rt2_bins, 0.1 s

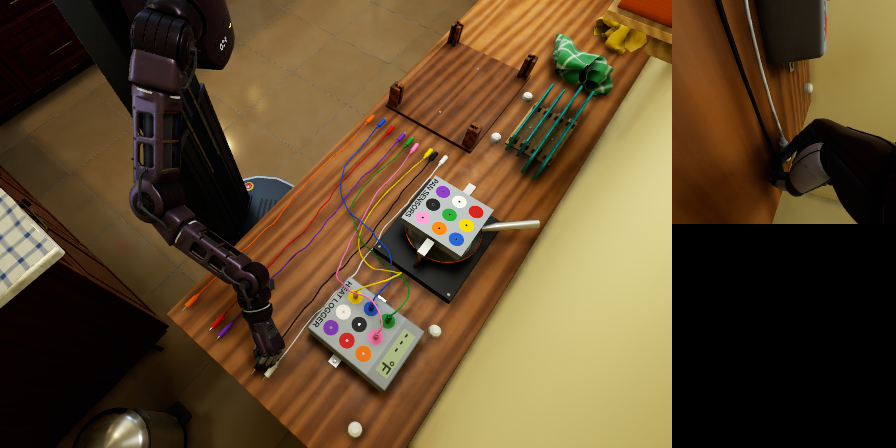R 280 -651 11, -34 -55 -76, 85 -53 0, 5, tips 13 28 104, 13 52 106, 5 37 62, -8 34 56, -18 33 50. Base. Camera 476 -764 942, -7 46 -89, 99 12 -2

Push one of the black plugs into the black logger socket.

0 128 128 128 128 128 128 255 128 129 128 128 127 128 128 128 128 128 128 128 128 128 128 128 128 128
